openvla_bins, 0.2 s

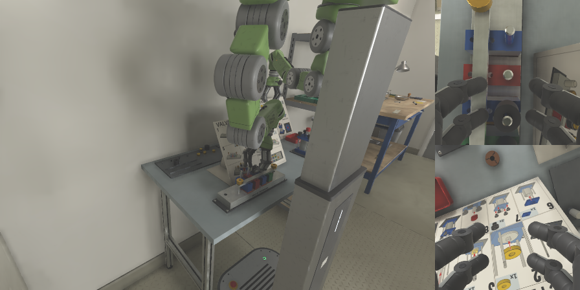R 331 -277 1341, -4 92 40, -94 9 -32, 42, tips 19 -29 147, 18 29 147, -18 28 147, -18 -28 147. L 155 95 920, -30 94 17, -64 -33 70, 41, tips 19 29 147, 18 -28 147, -18 -28 146, -18 28 147. Base. Camera 551, 4 -92 -40

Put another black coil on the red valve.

128 128 128 128 128 128 84 128 128 128 128 128 128 128 128 128 128 128 128 125 117 123 133 127 130 83 128 128 128 128 128 128 128 128 128 128 128 128 128 128 128
